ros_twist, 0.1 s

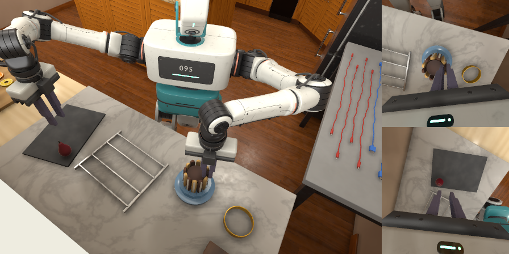R 399 -379 1056, 0 0 -100, -99 12 0, 27. L 474 127 993, 0 4 -100, 2 100 4, 9. Base. Camera 812 98 1618, -63 -6 -77, -15 99 5

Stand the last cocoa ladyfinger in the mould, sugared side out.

right_twist: {linear: {x: 0.000, y: 0.000, z: 0.000}, angular: {x: 0.00, y: 0.00, z: 0.00}}
right_gripper: {position: 0.027}
left_twist: {linear: {x: -0.002, y: 0.000, z: -0.006}, angular: {x: 0.00, y: 0.00, z: 0.00}}
left_gripper: {position: 0.017}
cmd_vel: {linear: {x: 0.000, y: 0.000}, angular: {z: 0.00}}
